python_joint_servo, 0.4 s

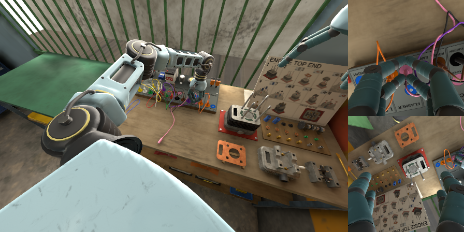R joints 127 -11 -127 25 -36 107 122, 548 -24 1226, 0 0 -100, 0 100 0, 112, tips 19 -66 131, 19 66 131, -19 66 131, -19 -66 131. L joints 92 37 -113 60 -72 80 120, 553 296 888, -16 -4 -99, -18 98 -1, 0, tips 18 5 131, 19 -6 131, -19 -8 131, -19 8 131. Torso joints 708. Base. Head 43 54. Camera 109 52 1399, 43 40 -81, 68 -74 0
right.servo_j([2.209, -0.195, -2.224, 0.435, -0.636, 1.859, 2.124])
right.gripper.move(0.112)
right.move_thumb(0.019, -0.066, 0.131)
right.move_index(0.019, 0.066, 0.131)
right.move_middle(-0.019, 0.066, 0.131)
right.move_ring(-0.019, -0.066, 0.131)
left.servo_j([1.612, 0.650, -1.976, 1.055, -1.250, 1.397, 2.092])
left.gripper.move(0.000)
left.move_thumb(0.018, 0.005, 0.131)
left.move_index(0.019, -0.006, 0.131)
left.move_middle(-0.019, -0.008, 0.131)
left.move_ring(-0.019, 0.008, 0.131)
torso.move(0.708)
base.move(0.000, 0.000, 0.000)
head.move(0.744, 0.938)

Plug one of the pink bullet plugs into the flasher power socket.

right.servo_j([2.208, -0.195, -2.225, 0.435, -0.636, 1.859, 2.124])
left.servo_j([1.615, 0.651, -1.975, 1.059, -1.251, 1.397, 2.095])
left.gripper.move(0.009)
left.move_thumb(0.018, 0.013, 0.132)
left.move_index(0.019, -0.012, 0.132)
left.move_middle(-0.019, -0.012, 0.132)
left.move_ring(-0.019, 0.012, 0.131)
